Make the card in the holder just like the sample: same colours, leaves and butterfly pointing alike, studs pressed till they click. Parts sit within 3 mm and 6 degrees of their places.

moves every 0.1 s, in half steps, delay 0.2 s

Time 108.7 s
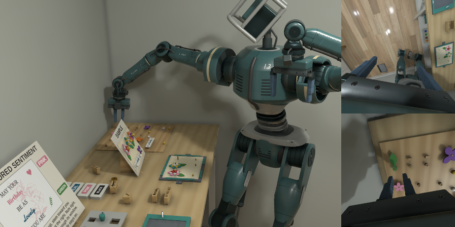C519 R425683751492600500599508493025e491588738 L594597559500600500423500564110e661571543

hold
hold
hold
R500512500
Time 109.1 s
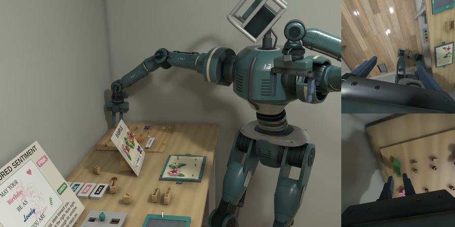C519 R422689754492600501598509484025e489594737 L594597559500600500423500564110e661571543

R502524499
R502526499
R500516500
R500506500
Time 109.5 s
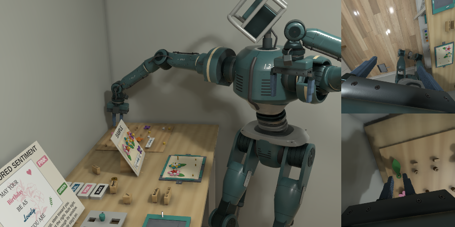C519 R422691754491600502598509484025e489596736 L594597559500600500423500564110e661571543

hold
R500500500500502500486
R500502500
R500502500500500500500
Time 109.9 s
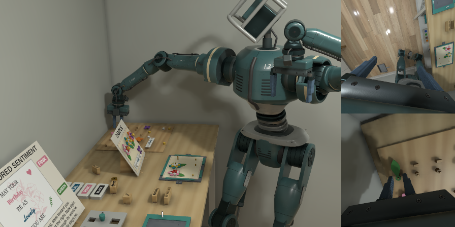C519 R422693754491600502598509484025e488598736 L594597559500600500423500564110e661571543

hold
hold
hold
R502484499
R502468499499498498500
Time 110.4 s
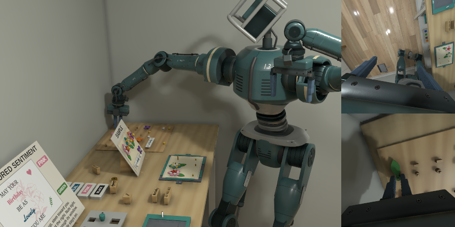C519 R422693754491600502598509483014e488598736 L594597559500600500423500564110e661571543

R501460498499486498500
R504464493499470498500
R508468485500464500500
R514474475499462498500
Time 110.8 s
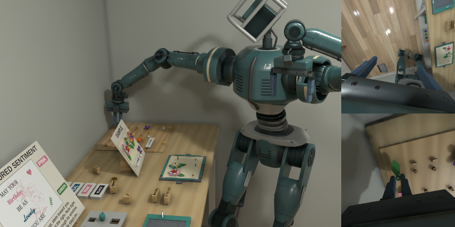C519 R423688754492600501599508488014e489594737 L594597559500600500423500564110e661571543

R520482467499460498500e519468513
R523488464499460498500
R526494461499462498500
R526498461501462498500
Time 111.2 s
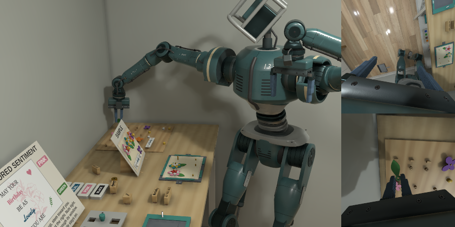C519 R425683750492600499599508512014e492586739 L594597559500600500423500564110e661571543

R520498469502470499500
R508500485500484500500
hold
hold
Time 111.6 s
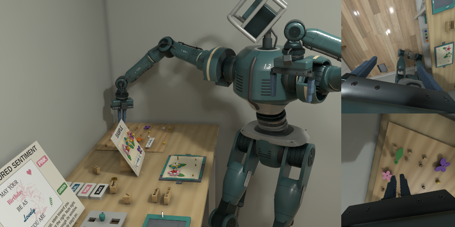C519 R430681742493600498591507541011e495581741 L594597559500600500423500564110e661571543

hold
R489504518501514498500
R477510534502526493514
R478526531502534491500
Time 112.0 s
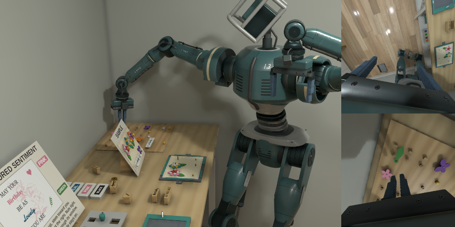C519 R430681741493600497590507543011e495581741 L594597559500600500423500564110e661571543

R487540520502534491500
R493542510503526495500
R497536505501516498500
R501522502
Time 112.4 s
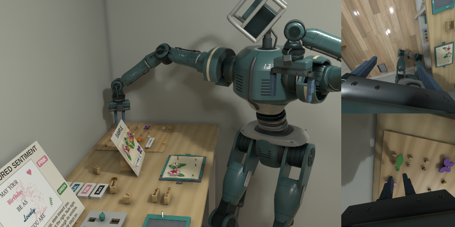C519 R427686747499600499597501523025e490591738 L594597559500600500423500564110e661571543

R500508500
hold
hold
hold
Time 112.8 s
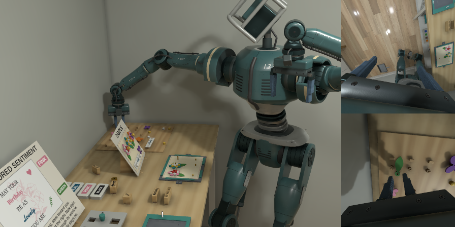C519 R426691748500600500599500515025e489595736 L594597559500600500423500564110e661571543

R501512502
R499522502500502500500
R498522501
R498514501
hold
